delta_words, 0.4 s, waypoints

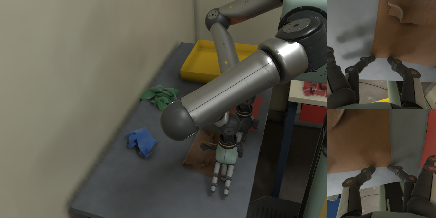R 247 977 1022, 1 100 1, 53 -1 85, 28, tips 0 -24 145, 23 101 131, 0 22 147, -23 99 133. L 161 977 860, 0 100 -1, 37 1 93, 28, tips 0 24 145, 23 -102 129, 0 -22 147, -23 -102 129. Base. Camera 998, -4 61 79, 100 7 0

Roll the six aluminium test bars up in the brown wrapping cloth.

R left 1 down 5 near 1 tipaway 0 close 1t500500500i500502499m500500500r500504496 L left 2 down 5 tipaway 0t500500500i500500500m500500500r500500499 B500500500
